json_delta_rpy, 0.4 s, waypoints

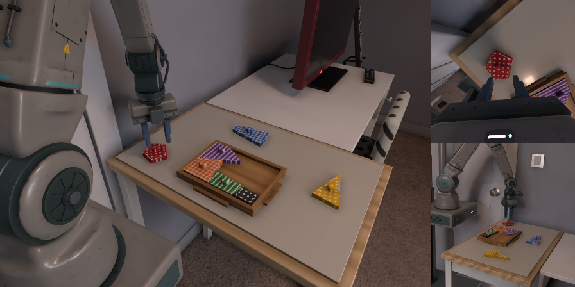R 426 132 67, 0 -1 -100, 79 -61 1, 42. Camera -45 -314 501, 71 40 -58, 49 -87 0

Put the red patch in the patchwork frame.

{"arm": {"position": {"x": 2.9, "y": 19.1, "z": -7.5}, "rotation": {"roll": 0.1, "pitch": 0.0, "yaw": 6.3}}}
